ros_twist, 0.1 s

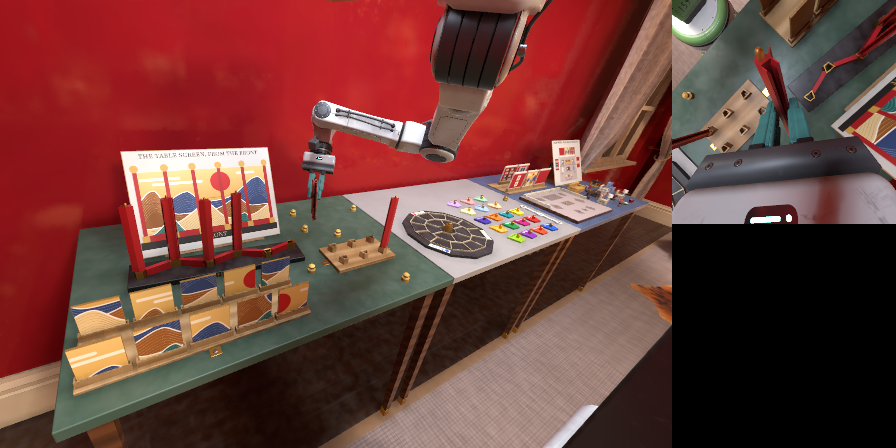R 727 20 194, -39 27 -88, 56 83 0, 17. Base. Camera -22 456 570, 72 -51 -47, -52 -85 13

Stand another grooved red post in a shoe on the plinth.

twist: {linear: {x: -0.011, y: 0.141, z: 0.028}, angular: {x: 0.40, y: 0.33, z: -1.29}}
gripper: {position: 0.000}
cmd_vel: {linear: {x: 0.000, y: 0.000}, angular: {z: 0.00}}
